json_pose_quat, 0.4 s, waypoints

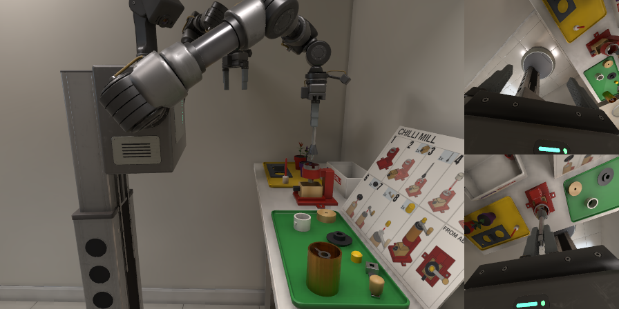R 562 1 266, 0 0 -100, -25 -97 0, 11. L 326 239 385, 0 0 -100, 52 -85 0, 110. Camera 240 -866 364, 6 97 -22, 100 -7 -1
{"right": {"position": [0.562, 0.001, 0.266], "rotation": [0.000, -0.992, 0.125, -0.001], "gripper": 0.011}, "left": {"position": [0.326, 0.239, 0.385], "rotation": [0.000, -0.963, -0.270, 0.000], "gripper": 0.110}}

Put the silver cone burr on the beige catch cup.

{"right": {"position": [0.560, 0.001, 0.231], "rotation": [0.000, -0.992, 0.129, -0.001], "gripper": 0.000}, "left": {"position": [0.325, 0.239, 0.385], "rotation": [0.001, -0.963, -0.270, 0.000]}}
